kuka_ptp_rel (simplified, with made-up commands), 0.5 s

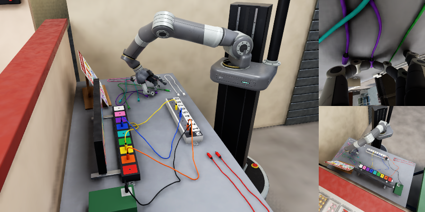R joints 47 69 -46 87 8 87 48, 119 -464 811, -26 47 -84, -96 -14 22, 4, tips 0 -15 159, 30 95 176, 0 12 161, -30 94 177. Torso joints 780. Base. Camera 1370 367 1535, -74 -47 -48, -53 85 -1

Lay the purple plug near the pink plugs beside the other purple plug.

GRIP(8.2)
SET_thumb({thumb_x 0.0, thumb_y -21.1, thumb_z 13.1})
SET_middle({middle_x 0.0, middle_y 31.0, middle_z 20.1})
